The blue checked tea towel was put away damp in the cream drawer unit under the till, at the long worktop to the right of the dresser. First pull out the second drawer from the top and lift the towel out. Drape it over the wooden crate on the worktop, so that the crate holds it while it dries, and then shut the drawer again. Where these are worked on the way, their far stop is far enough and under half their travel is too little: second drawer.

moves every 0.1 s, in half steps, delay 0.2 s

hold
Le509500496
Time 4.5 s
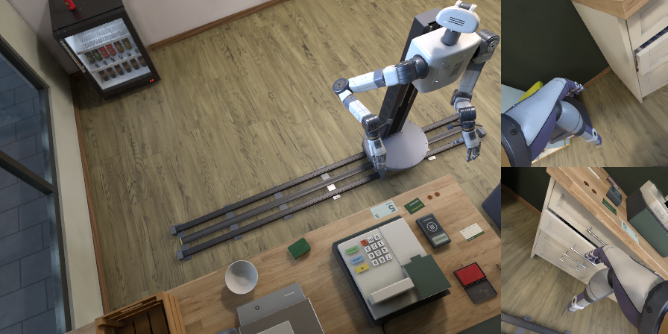C562 R617928482500600500537500407096t515488623i521606624m504606625r487607622l472604602e580899579 L730937490500600500464500593096t515512623i521394624m504394625r487393622l472396602e750935575

Le525498489
hold
hold
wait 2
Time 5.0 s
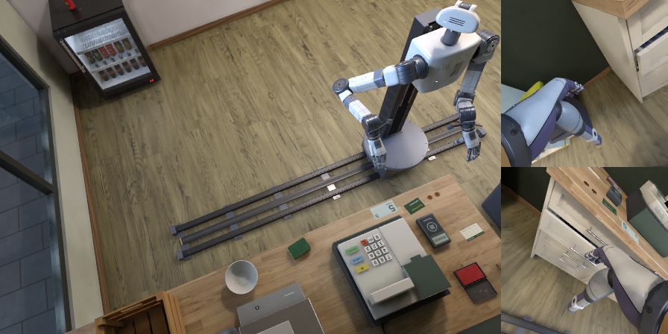C562 R617928482500600500537500407096t515488623i521606624m504606625r487607622l472604602e580899579 L731937490500600500463500593096t515512623i521394624m504394625r487393622l472396602e753934574

B500498500
B500492500
B500484500
B500476500
B500468500
B500461500
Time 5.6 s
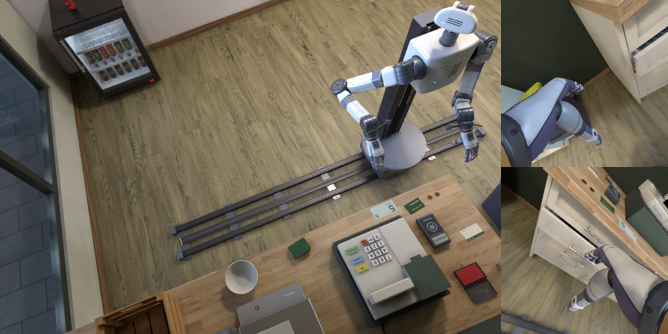C562 R612927480500600500537500407096t515488623i521606624m504606625r487607622l472604602e574899576 L725937488500600500464500593096t515512623i521394624m504394625r487393622l472396602e747934572

B500455500
B500448500
B500444500
B500439501
B501435501
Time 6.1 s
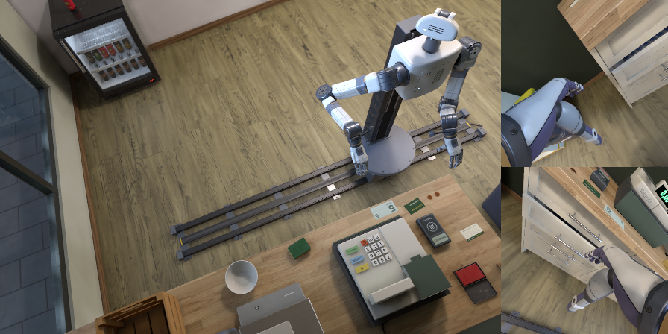C562 R590928471500600500537500407096t515488623i521606624m504606625r487607622l472604602e556899569 L704937479500600500464500593096t515512623i521394624m504394625r487393622l472396602e729934565

B501434500
B499432500
B499431500
B501430500
B501431500
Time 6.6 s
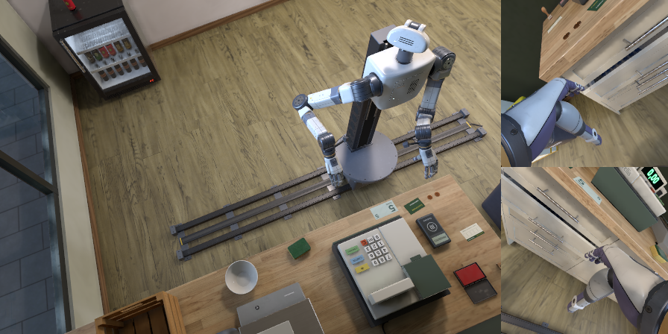C562 R553928456500600500537500407096t515488623i521606624m504606625r487607622l472604602e515899553 L666937465500600500463500593096t515512623i521394624m504394625r487393622l472396602e689934549

B500433501
B500435501
B500440500
B500444500
B500449500
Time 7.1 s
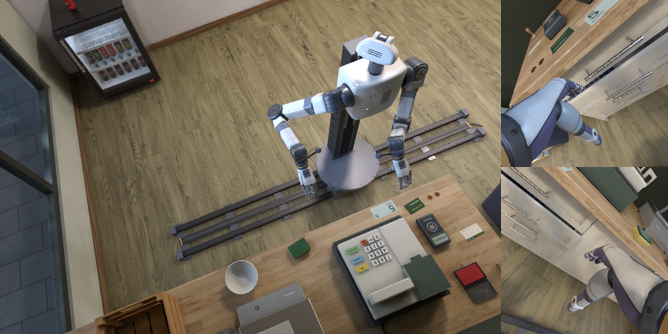C562 R518928443500600500537500407096t515488623i521606624m504606625r487607622l472604602e481899539 L632937451500600500463500593096t515512623i521394624m504394625r487393622l472396602e655934535

B500455500
B500462500
B500469500
B500476500
B500483500
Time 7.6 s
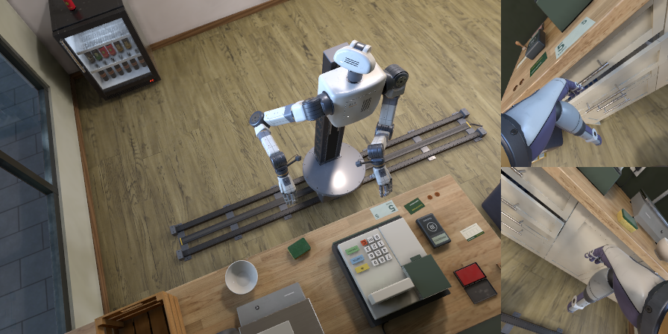C562 R498928434500600500537500407096t515488623i521606624m504606625r487607622l472604602e462899532 L611937443500600500463500593096t515512623i521394624m504394625r487393622l472396602e636934528

B500491500
hold
hold
hold
R500490500e500490500 L500490500e500490500
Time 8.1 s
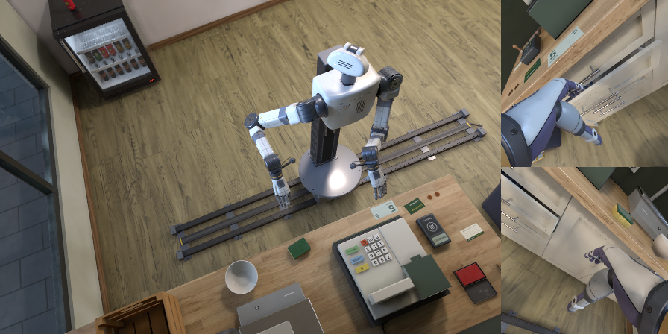C562 R492928432500600500537500407096t515488623i521606624m504606625r487607622l472604602e455899529 L606937440500600500463500593096t515512623i521394624m504394625r487393622l472396602e628934525

R498474499e500472500 L498474499e500472500
R498458499e500458500 L498458499e498458499
R500452500e500454500 L500452500e499454497
R502456501e500456500 L502456501e500456500
R500468500e502464501 L500468500e501464503
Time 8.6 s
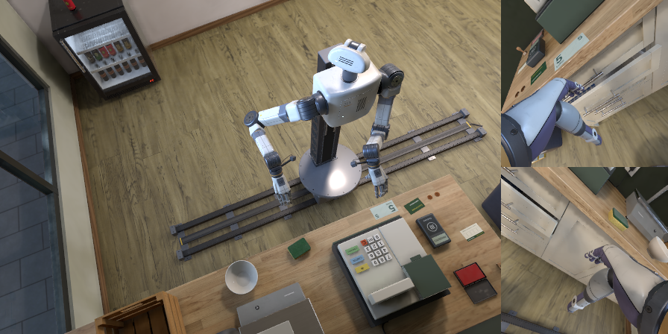C562 R492920432500600500537500407096t515488623i521606624m504606625r487607622l472604602e455891529 L606929440500600500463500593096t515512623i521394624m504394625r487393622l472396602e628927525

Re501480503 L500484500e501480503
hold
R500500500
hold
hold
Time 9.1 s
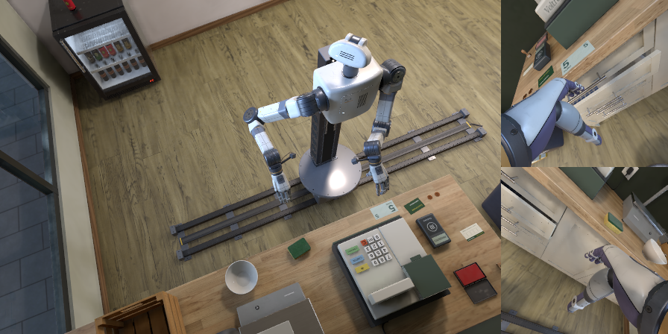C562 R492916432500600500537500407096t515488623i521606624m504606625r487607622l472604602e455886529 L606925440500600500463500593096t515512623i521394624m504394625r487393622l472396602e628922525

L500510500494504503500t500496501i500504501m500505500r500505500l500503502e517504515
L501524503489508507500t500489501i500512501m500512500r500512500l500509505e534510533
L503540506481512512500t500489501i500514501m500512500r500512500e542516559
L502548508477516516500t500488500i500511500m500512500r500512500l501509504e545516577
L502554508473518519500t500488500i500511500m500512500r500512500l501510503e549510586
L502558508470518520500t500488500i500511500m500512500r500512500l500510502e553504588
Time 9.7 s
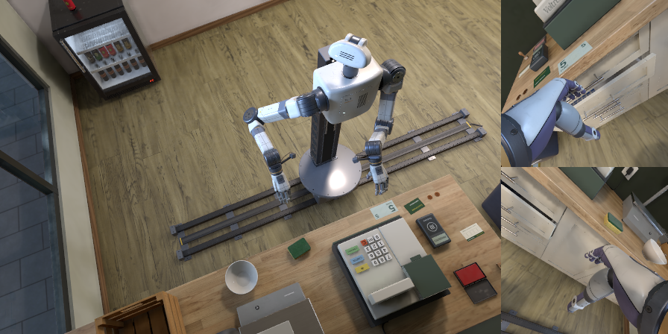C562 R492916432500600500537500407096t515488623i521606624m504606625r487607622l472604602e455886529 L606929440495600492468506595082t515502624i521406626m504404625r488404622l472403606e634924532

L505560507470518520500t500488500i500511500m500512500r500512500l500513501
L505560507469516517500t500489500i500506500m500507500r500506500l500510500
L508562507468514516500t500491499i500504499m500502499r500505500l500506500
L510562506464512514500t500499500i500504500m500504500r500504500
L515558506463508508500t500494499i500505499r500503500
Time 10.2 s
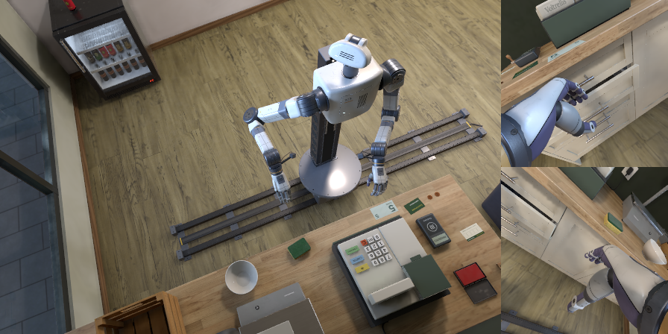C562 R492915432500600500537500407096t515488623i521606624m504606625r487607622l472604602e455886529 L606944442476592470481526595047t515484624i521422626m504422625r488421622l473421609e647925553

L518558506460502505500t501481496i500512498m500507499
L519552504461498500500t500496500i500503500m500501500
L519546504460494497500t500507501i500496501
R500500500 L520542502462490494500
L520540502465486493500
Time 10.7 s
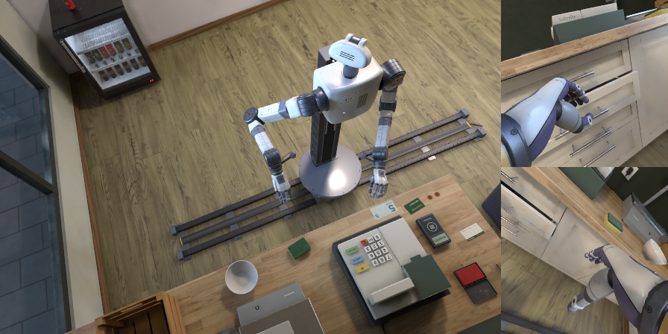C562 R492915432500600500537500407096t515488623i521606624m504606625r487607622l472604602e455886529 L610959442468575443484555582024t516469622i521432624m504428625r488425622l472423609e642924568

L520536502467486493500
L518532501471488495500e450500471
L513524501477490496500e482502471
L510514499483492497500
L505506499
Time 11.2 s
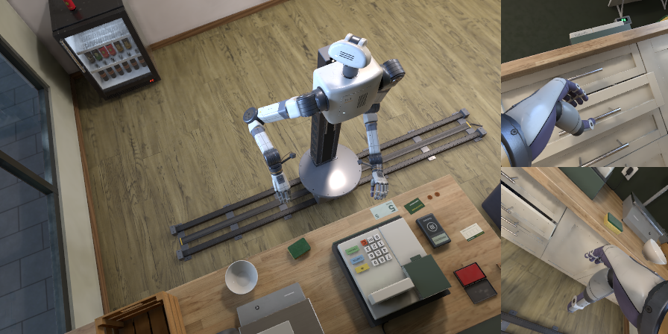C562 R492915432500600500537500407096t515488623i521606624m504606625r487607622l472604602e455886529 L615969442479555419480578559040t515481624i521426625m504426625r488425622l472423609e618925566

hold
hold
hold
hold
hold
hold
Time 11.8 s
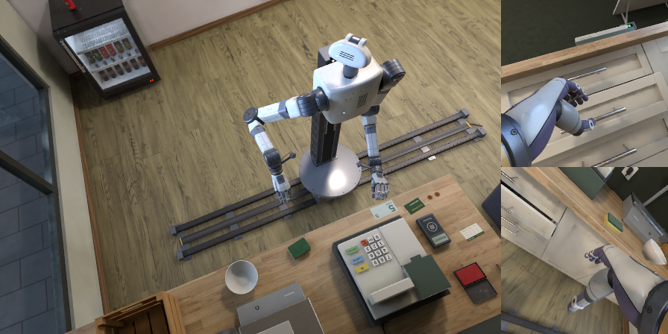C562 R492915432500600500537500407096t515488623i521606624m504606625r487607622l472604602e455886529 L617971442483549415479583552040t515481624i521426625m504426625r488425622l472423609e617925563

hold
L498500499
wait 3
L505506491t500496500i500502500m500501500r500504500l500504500e513504489
L509514480t501485498i500508499m500504499e526506476
L515524467t500495500i500503500m500501500e531508458
L516530461t501486497i500508499m500505499r500505500l500505500e532506445
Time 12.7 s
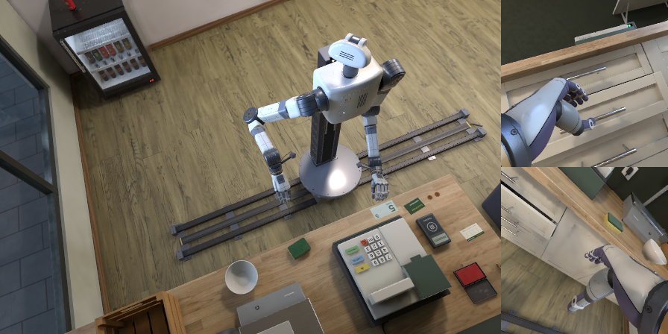C562 R492915432500600500537500407096t515488623i521606624m504606625r487607622l472604602e455886529 L618972440483549415479583552033t516476624i521429625m504427625r488428622l472426609e620926561

L519534455t499501501i500503500m500504500e537504436
L519534455e537500432
L517526463501500498500t499501500m500500501e530498441
L511516477t501487496i500507498m500502499e517496459
L505510487t500498500i500501500m500501500e508498475
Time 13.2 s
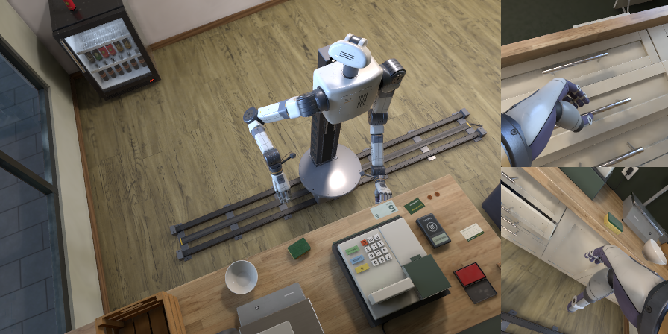C562 R492915432500600500537500407096t515488623i521606624m504606625r487607622l472604602e455886529 L622980429483549415480583552023t515471624i521434625m504432625r488433622l472431609e629926544

L503508490t500498500i500501500m500501500r500504500l500504500
Lt499509502i500496501r500501500l500501500
Li500497501r500499500l500499500
Lt500505501r500498500
Lt500496500i500503500m500504500r500505500l500506500
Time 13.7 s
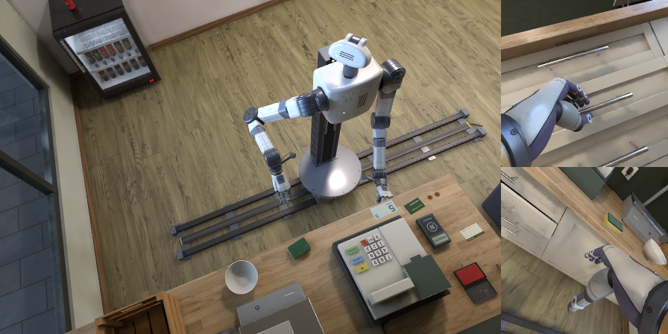C562 R492915432500600500537500407096t515488623i521606624m504606625r487607622l472604602e455886529 L623982427483550415480583552023t515471624i521435625m504433625r488434622l472432609e630926540

Lt500495500i500505500r500505500l500506500
Lm500504500r500505500l501506500
Lt500497500i500504500m500504500r500505500l501506500
Lt500497500i500505500m500504500r500505500l500506500
Lt500497500i500505500m500504500r500505500l500506500
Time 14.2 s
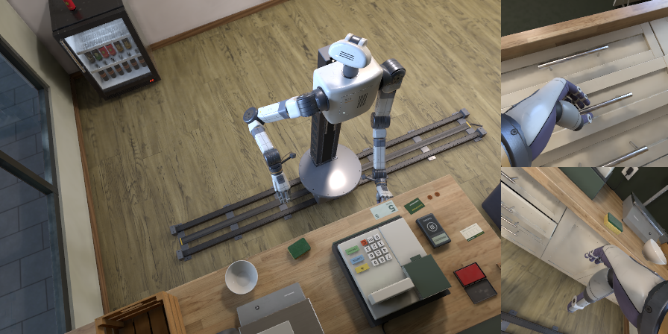C562 R492915432500600500537500407096t515488623i521606624m504606625r487607622l472604602e455886529 L623982427483550415480583552015t515468624i521438625m504437625r488439622l472438610e630926540

Lt500497500i500505500m500504500r500501500l500501499
Lt500496500i500505500m500504500
Lt500501500i500505500m500499500
Lt500494498i500504498m500502499r500502499
Lt502478491i499511495m500506497r500504498
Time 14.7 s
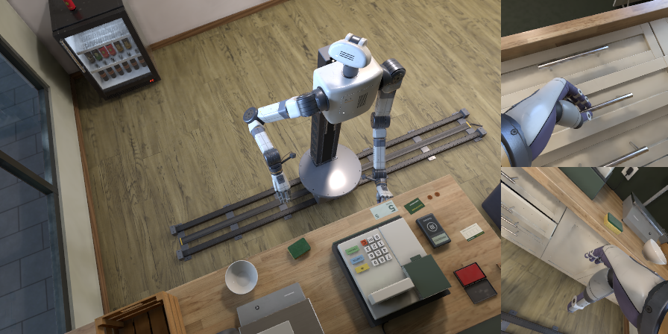C562 R492915432500600500537500407096t515488623i521606624m504606625r487607622l472604602e455886529 L623981427483549415480583552006t515465624i521445626m504442626r487442622l472442609e630926541

Lt504466483i498518491m500511495r501505498l500501500
Lt504465481i498520490m501512494r501506498
Lt503469483m501513493r501507497l501503499
Lt504469482i494515492m501512495r501506498l501502500
Li496516491
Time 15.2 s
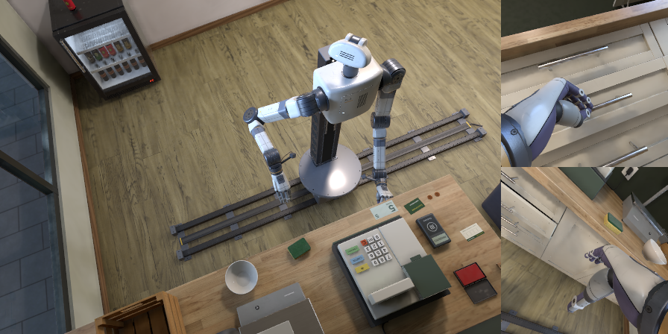C562 R492915432500600500537500407096t515488623i521606624m504606625r487607622l472604602e455886529 L623981427483549415480583552000t516457622i524450624m504442625r487442622l472442609e630926541

hold
R512504500501500498500t500511501i500489501m500488500r500488500l500491504 L498502503
R531510499503498495500 L496502511
R554518499505494491500t500513501i500487500m500488500r500489500l500493503 L490502524r500507497l501503499
R573526501507492488500t500512500i500489500m500488500r500489500l501492503 L485504538
R589532503508492486500t500512500i500489500m500488500r500488500l501489503 L481504549r501507497
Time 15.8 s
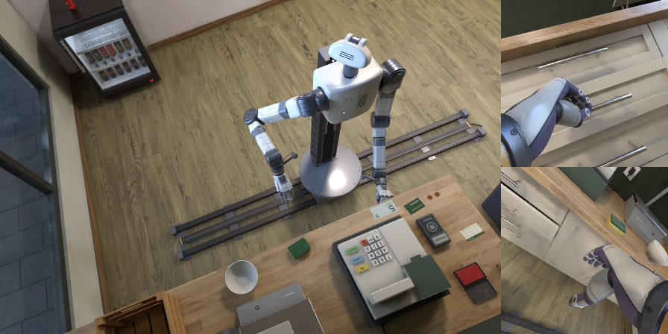C562 R497917432502600501538501407082t515498624i521595625m504595625r487596622l472596606e455887528 L622981428483549415480583552000t516457622i523449624m504442626r488442622l472442609e630926542

R597534501507492483500t500510500i500495500m500498500r500494500l500493502 L477504559
R601534501507492483500t500503500i500497500m500497500r500497500l500496501 L474504568
R602534504506492485500t500510499i500494499m500496499r500498500 L469504577
R603534506505492487500t501522497i500487499m500491499 L465504588499500502500
R602532511504492489500t500498500i500501500m500499500r500499500l500499500 L463504596499502502500
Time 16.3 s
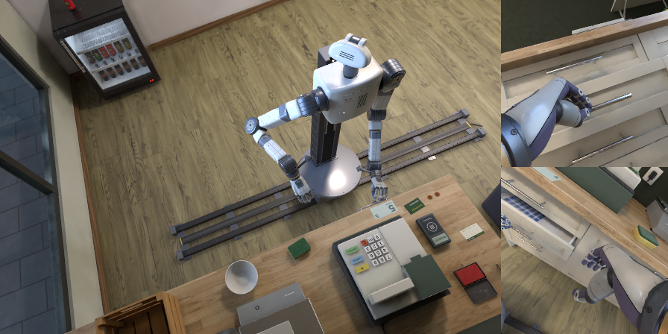C562 R522926433515598509545502411057t515512625i521583625m504585625r488584622l473586609e457892518 L617981442483549415480583552000t516457622i523449624m504442626r487442622l472442609e627926555

R603530514503492490500 L461504600500504504500
R603530518500492493500e557556478 L461504600499506506500
R603530525497494498500 L462504598499508506500t504468482i496518492m501513494
R604528528496496500500 L462504598499508506500
R602526532492496502500 L461504600498508508500
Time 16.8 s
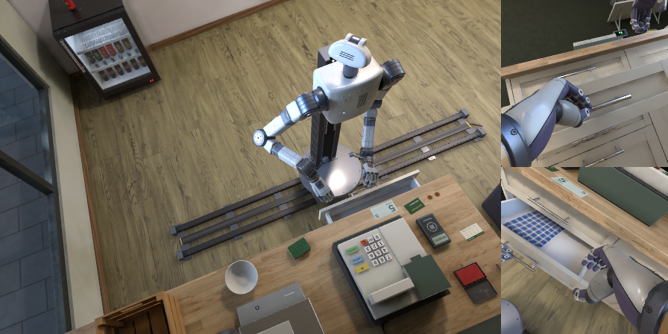C562 R550934437522597513552500414054t515512624i521582625m504582625r488583622l473585609e467903508 L607981467478548415480583552000t516457622i523450624m504442626r487443622l472443609e624923575

R603526534491496504500 L461504600498510508500i497518491m500514494
R602524539489496507500 L460504597498510508500t505468482
R600522542488496509500 L463506592498510508500t506468481i497518490l500502500
R599522544487498511500 L466506582499508509500i498519490
R600522542485498510500 L469506572500508507500
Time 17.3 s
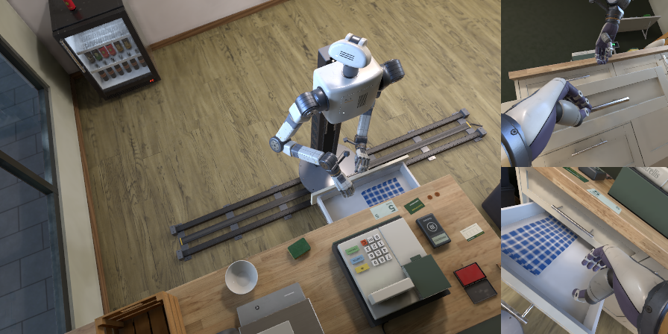C562 R580942447516599505555495417055t515512624i521582625m504582625r488583622l473585609e492920509 L597981495468544416481583551000t514456622i521450625m504442626r487442622l473442609e624917592

R596520542487498511500e583522513 L474506561499506506500m501515493r501506498l500503499
R587518537488498509500e561514487 L477506551499506506500
R569514529489498507500e538508467 L481506537l500503499
R548512521493498505500e522504462 L484506528501504503500
R528506512496498502500e513500473 L487506518
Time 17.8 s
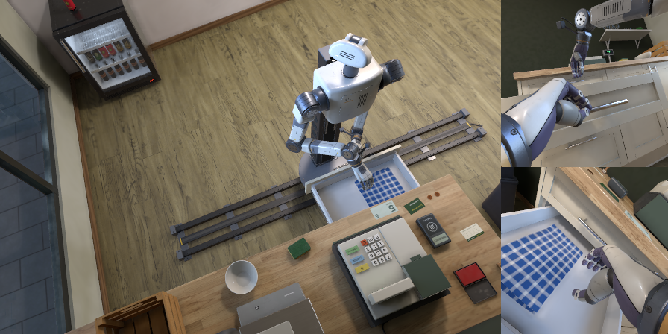C562 R602946457508600494557491418055t515512624i521582625m504582625r488583622l473585609e510925511 L591981509462542417480583551000t514456622i521451624m505442626r488442622l472443609e624914596

R511504504e505500487
R502500501500500500500e500500496
hold
hold
hold
hold
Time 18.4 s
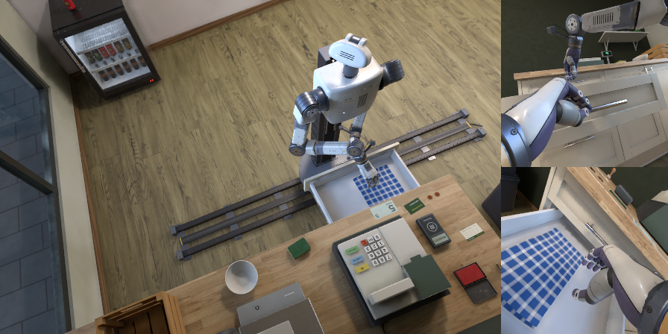C562 R607947459506599491558489419055t515512624i521582625m504582625r488583622l473585609e513926505 L590981513461541418480584551000t514456622i521451624m505442626r488442622l472443609e624913598

R497502498
Ll501503499
hold
hold
R516514505502502501500e510500487 Ll501502500
R532530512503504502500e524502479
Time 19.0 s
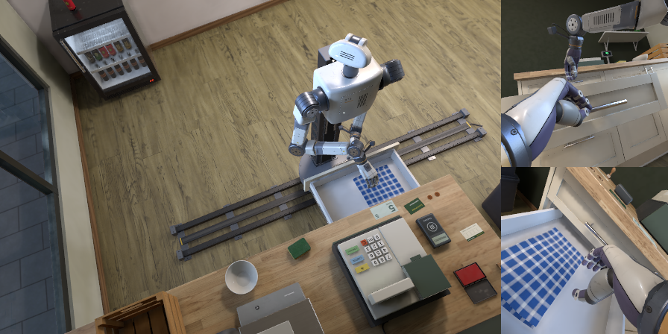C562 R607948459506599491558489419055t515512624i521582625m504582625r488583622l473585609e513926505 L590981513461541418480584551000t514456622i521451624m505442626r488442622l472443609e624913598

R550546517507508504500e546504492
R563556523507510504500 Ll501503499
R568568526507510504500
R567574528507508504500
R552576521507506504500
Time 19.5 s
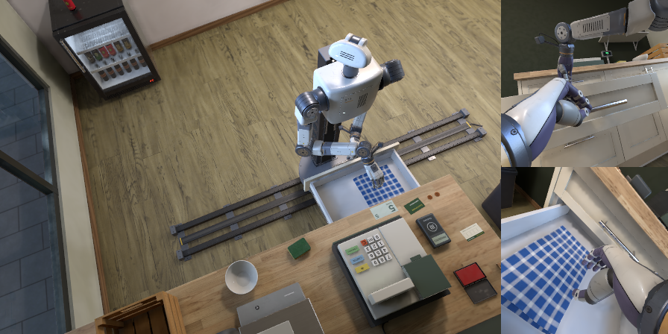C562 R620960464502600496552496415055t515512624i521582625m504582625r488583622l473585609e526926506 L590981513461541418480583551000t514456622i521451624m505442626r488442622l473443609e624913598

R536572514505504503500e534496490
R518568506e513498470
R506560501e503498479
R500548500e501500494
R498532499e501500498
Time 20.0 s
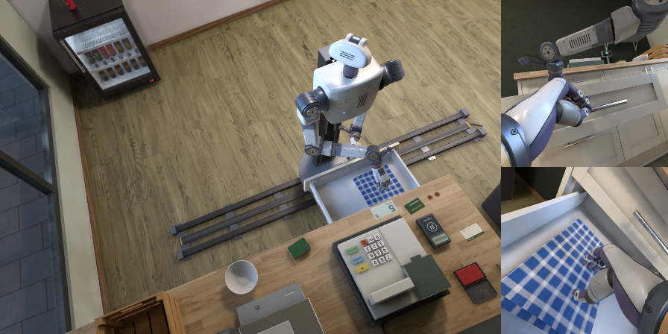C562 R629978467499600500549500413055t515512624i521582625m504582625r488583622l473585609e534926504 L590981513461541418480583551000t514456622i521451624m505442626r488442622l473443609e624913598

R498516499
hold
R500500500500502500500
hold
hold
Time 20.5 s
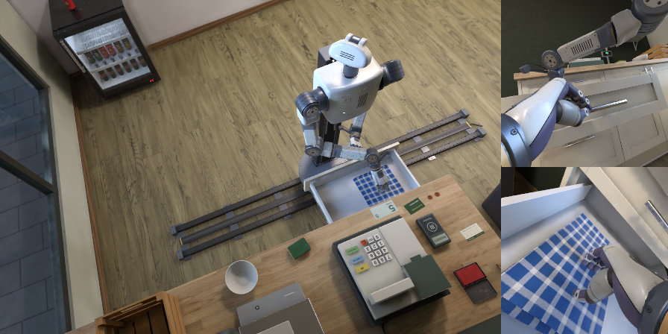C562 R629984467500600500549500413055t515512624i521582625m504582625r488583622l473585609e534926504 L590981513461541418480583551000t514456622i521451624m505442626r488442622l473443609e624913598

Lm500516492
R500504500
R500508500
R498512499
R498512499
R500512500
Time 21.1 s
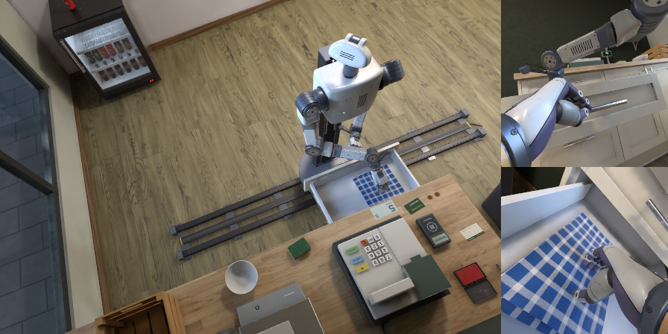C562 R629984467500600500549500413055t515512624i521582625m504582625r488583622l473585609e535926504 L589981513461541418480584551000t514456622i521451624m504442626r488442622l472443609e624913598

R500512500
R501512498
R499512497
R500510500e499500490
R498500499e497500501 L500500500500500500500
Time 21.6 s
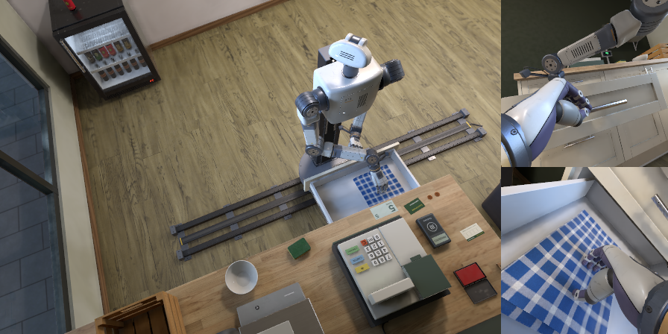C562 R629988467500600500549500413055t515512624i521582625m504582625r488583622l473585609e535926504 L589981513461541418480584551000t514456622i521451624m504442626r488442622l472443609e624913598

hold
Lt507468481
Rm500501501 Ll500502499
hold
hold
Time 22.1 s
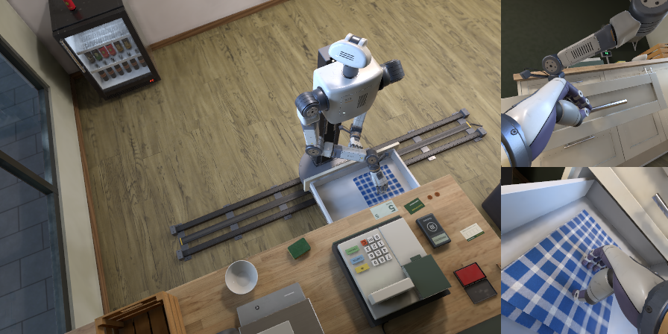C562 R629988467500600500549500413056t515511624i521582625m504582625r488583622l473585609e535926504 L590981513461542418481584551000t514456622i521451624m504442626r488443622l472443609e624913598

Rm500502500 Ll501502500
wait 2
Ll501503499
Rt500505500i500495500m500496500r500495500l500496500
R502502497m500495500
R503502495t500505500i500495500m500495500r500495500l500496500
R503502495t500504500i500495500m500495500r500495500l500496500
R501502494t500504500i500495500m500495500r500495500l500496500
R502502492t500504500i500495500m500495500r500495500l500496500
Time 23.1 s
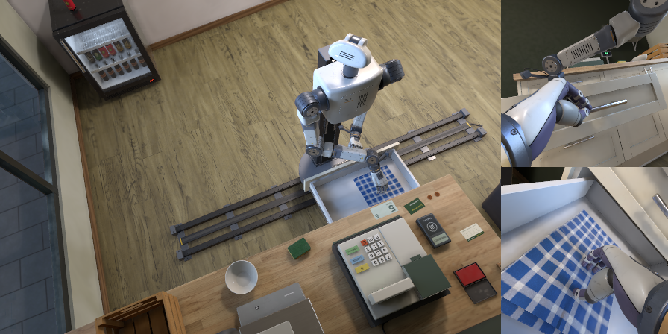C562 R629988467500600500549500413049t515514624i521578625m504578625r488578622l473580609e536926504 L590981513461542418481584551000t513456622i521451624m504443626r488443622l472444609e624913598

R504502493t500505500i500495500m500495500r500495500l500496500
R504502493t500505500i500495500m500495500r500494500l500496500
R504502493t500506500i500495500m500495500r500495500l500496500
R503502495t500506500i500495500m500495500r500494500l500495500 Lr500505498
R503502495t500506500i500495500m500495500r500494500l500495500
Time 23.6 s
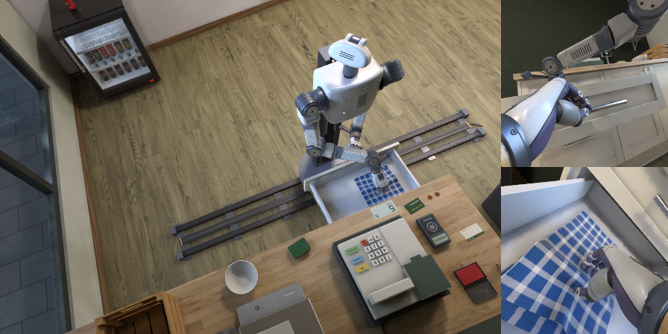C562 R630988465500600500549500413038t515518625i521571625m504571625r488570622l473574609e537925503 L590981513461542418481584551000t513456622i521451624m504443626r488443622l472444609e624913598

R502502492t501507500i500495500m500495500r500494500l500495500
R502502492t501508500i500495500m500495500r500494500l500495500 Lt508468481
R504502493t501508499i500494500m500495500r500494500l500495500
R504502493t500508499i500494500m500495500r500494500l500495500
R504502493t500508500i500494500m500494500r500494500l500495500
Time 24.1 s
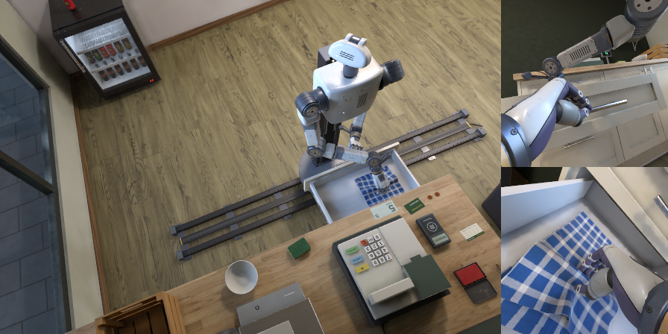C562 R630988463500600500549500413024t515524625i521564626m504563625r488560622l473566609e538925502 L590981513461542418481584551000t513456622i521451624m504443626r487443622l472444609e624913598

R503502495t500507500i500494500m500494500r500494500l500495500
R503502495t500505499i500493499m500494499r500494500l500494500
R502504492t500502499i500492499m500494499r500494499l500494500
R502502492i500493499m500494499l500494500
R504502493i500493498m500494499l500494500
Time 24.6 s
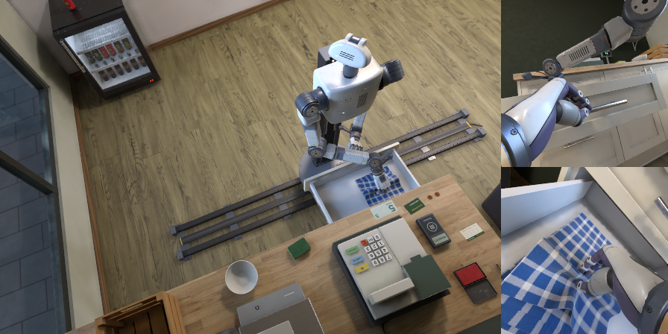C562 R632988462500600500549500413010t515530625i521555626m504555626r488550622l472557609e539925501 L590981513461542418481584551000t513456622i521451624m504443626r487443622l472444609e624913598

R504502493i500494498m500494499l500495500
R503502495t500509498i500496499m500499499
Rt502526492i499490496m500496497
Rt504538484i498483492m501492495
Rt506541479i497479489m501490494
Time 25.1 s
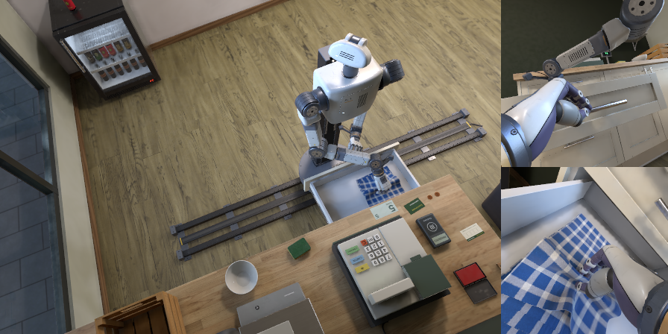C562 R632987460500600500549500413006t515528625i521549625m504550625r488547621l472549610e540925500 L590981513461542418481584551000t513456622i521451624m504443626r487443622l472444609e624913598

hold
Rt506539480i498477489m500489495
Rm501488494
Rt506540479i497476488
Rt506542479m503488494
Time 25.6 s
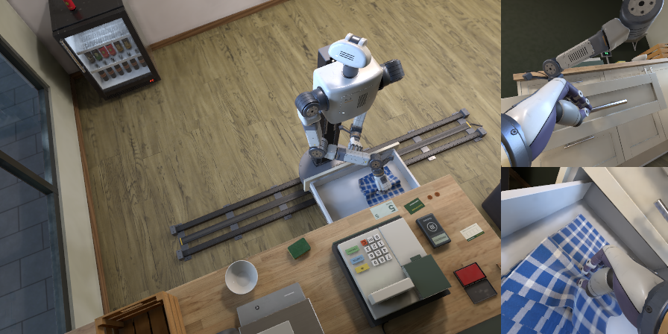C562 R633987460500600500549500413001t514534624i521550625m503550625r487547621l472549610e540925500 L590981513461542418481584551000t513456622i521451624m504443626r487443622l472444609e624913598

Ri497477488
hold
hold
hold
R500492500e494500487 Lt507471484i498516492m501514493
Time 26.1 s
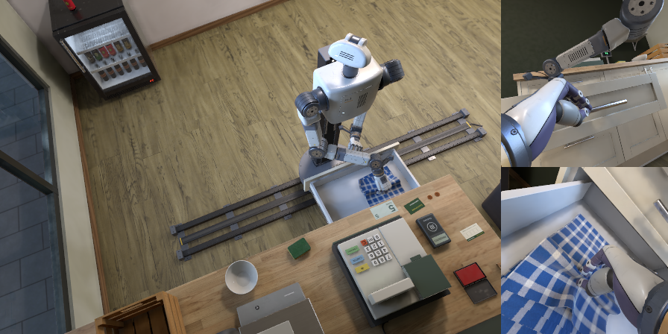C562 R632987460500600500549500413000t515534624i521549625m508549625r487547621l472549610e540925500 L590981513461542418481584551000t513456622i521451624m504443626r487443622l472444609e624913598

R500476500500498500500e486498473 Lt503486494i499507497m500507497r501502499l500501500
R498448496498494496500e477498473 Lt500501500i500499500m500499500r500499500l500499500
R495424493492488493500m497487493e465500477 Lt500503500i500498500m500497500r500497500l500497500
R492404491488482489500e456500477 Lt500505500i500497500m500496500r500496500l500496500
R491396488486476487500e451498469 Lt501513501i500489500m500490499r500490499l502491500
